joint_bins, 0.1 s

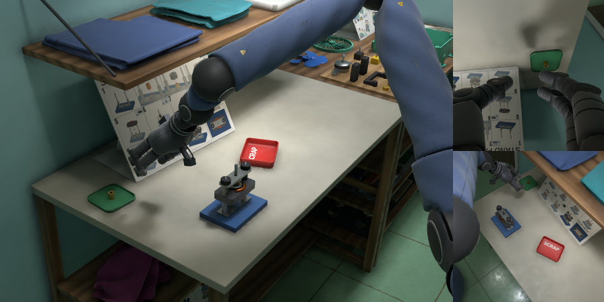R joints -13 134 9 119 -62 -6 99, 701 -628 135, 42 -44 -79, 78 62 7, 43, tips 0 -38 177, 15 27 178, -15 27 178. Torso joints 370. Base. Camera 592 629 904, -5 -86 -50, -100 4 3

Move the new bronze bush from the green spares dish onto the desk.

117 128 130 125 132 114 140 52 128 128 128 128 128 128 128 128 128 128 128 128 128
